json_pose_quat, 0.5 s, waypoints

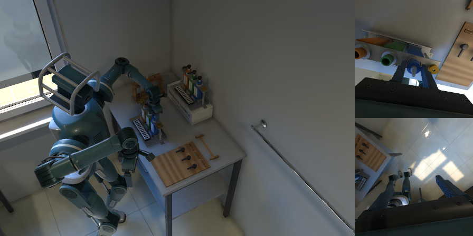R 362 -317 518, 0 0 -100, 0 -100 0, 110. L 338 335 157, 0 0 -100, 61 -79 0, 38. Base. Camera 612 -1075 1640, -7 69 -72, 99 11 1
{"right": {"position": [0.362, -0.317, 0.518], "rotation": [0.000, -1.000, 0.000, 0.000], "gripper": 0.110}, "left": {"position": [0.338, 0.335, 0.157], "rotation": [0.001, 0.947, 0.321, 0.000], "gripper": 0.038}, "base": [0.000, 0.000, 0.000]}

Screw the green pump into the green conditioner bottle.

{"left": {"position": [0.336, 0.339, 0.188], "rotation": [0.000, 0.947, 0.322, 0.000]}}
